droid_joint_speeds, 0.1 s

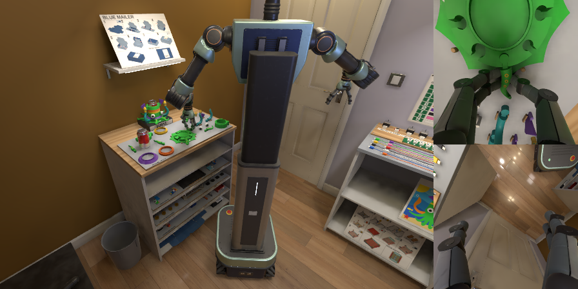R joints 6 59 78 58 -90 -100, 425 -592 1077, 0 0 -100, 0 100 0, 126, tips 0 -75 146, 12 74 147, -12 74 147. L joints -18 34 94 33 -74 -116, 324 424 895, 2 0 -100, 47 88 1, 13, tips 0 15 145, 12 -15 146, -12 -14 146. Torso joints 945. Base. Camera -1016 177 1625, 84 3 -54, 5 -100 1

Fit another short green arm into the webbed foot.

[0.02, -0.02, -0.02, -0.02, -0.01, -0.02, 0.00, 0.000, 0.000, 0.000, 0.000, 0.000, 0.000, 0.000, 0.000, 0.000, 0.02, -0.02, -0.03, -0.01, 0.00, -0.02, 1.00, 0.000, 0.000, 0.000, 0.000, 0.000, 0.000, 0.000, 0.000, 0.000, 0.000, 0.000, 0.000, 0.00]
